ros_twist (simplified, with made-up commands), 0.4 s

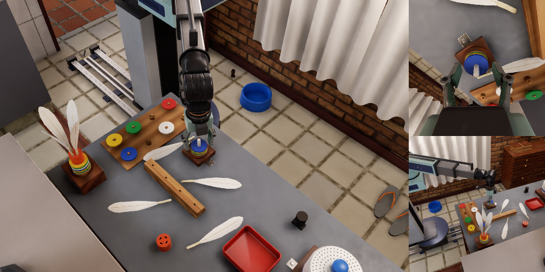R 603 -433 56, 0 0 -100, -50 -87 0, 61. Base. Camera 1089 -887 915, -45 44 -78, 70 72 1

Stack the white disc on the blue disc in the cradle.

twist: {linear: {x: -0.203, y: -0.020, z: 0.021}, angular: {x: 0.00, y: 0.00, z: 0.00}}
gripper: {position: 0.061}
cmd_vel: {linear: {x: 0.000, y: 0.000}, angular: {z: 0.000}}
